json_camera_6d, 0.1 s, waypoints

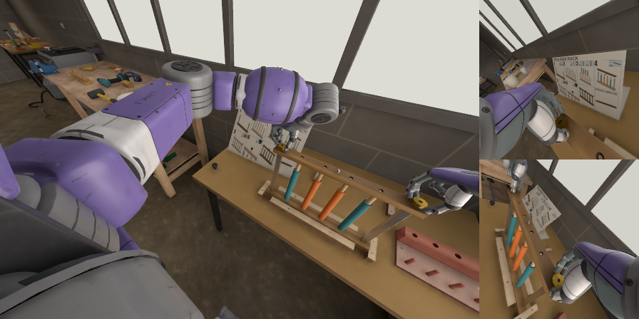R 458 106 403, 0 72 69, -2 -69 72, 30, tips 15 24 125, 24 69 125, 6 69 126, -10 40 66. L 152 -55 568, 0 72 70, 44 63 -64, 30, tips 15 -24 124, 23 -69 125, 6 -69 125, -10 -40 66. Base. Head 37 44. Camera 665, 0 -72 -70
{"right": {"position": [0.458, 0.106, 0.403], "rotation": [-1.000, 0.011, -0.014, -0.018, -0.692, 0.722], "gripper": 0.030, "thumb": [0.015, 0.024, 0.125], "index": [0.024, 0.069, 0.125], "middle": [0.006, 0.069, 0.126], "ring": [-0.010, 0.040, 0.066]}, "left": {"position": [0.152, -0.055, 0.568], "rotation": [0.899, -0.307, 0.311, 0.437, 0.628, -0.644], "gripper": 0.030, "thumb": [0.015, -0.024, 0.124], "index": [0.023, -0.069, 0.125], "middle": [0.006, -0.069, 0.125], "ring": [-0.010, -0.040, 0.066]}, "base": [0.000, 0.000, 0.000], "head": [0.638, 0.770]}

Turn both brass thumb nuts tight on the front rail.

{"right": {"position": [0.459, 0.106, 0.403], "rotation": [-0.985, 0.120, -0.127, -0.175, -0.681, 0.711], "gripper": 0.025, "thumb": [0.015, 0.026, 0.125], "index": [0.024, 0.068, 0.125], "middle": [0.006, 0.067, 0.126], "ring": [-0.010, 0.040, 0.066]}, "left": {"position": [0.151, -0.054, 0.568], "rotation": [0.820, -0.394, 0.415, 0.572, 0.570, -0.590], "gripper": 0.027, "thumb": [0.015, -0.024, 0.124], "index": [0.023, -0.067, 0.125], "middle": [0.006, -0.066, 0.125], "ring": [-0.010, -0.040, 0.066]}, "base": [0.000, 0.000, 0.000], "head": [0.633, 0.769]}
